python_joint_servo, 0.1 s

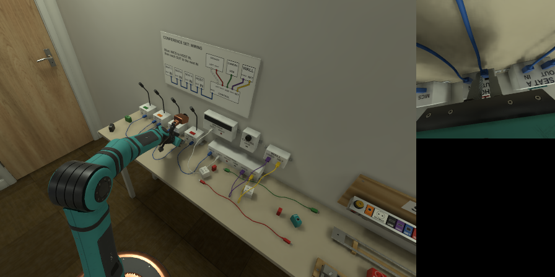R joints -38 8 112 -52 26 68, 719 415 35, 72 13 -68, -18 98 0, 15. Base. Camera 180 -367 880, 53 54 -65, 74 -67 5
arm.servo_j([-0.660, 0.140, 1.948, -0.902, 0.446, 1.188])
arm.gripper.move(0.015)
base.move(0.000, 0.000, 0.000)

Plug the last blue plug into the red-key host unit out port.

arm.servo_j([-0.651, 0.148, 1.938, -0.893, 0.442, 1.173])
arm.gripper.move(0.000)
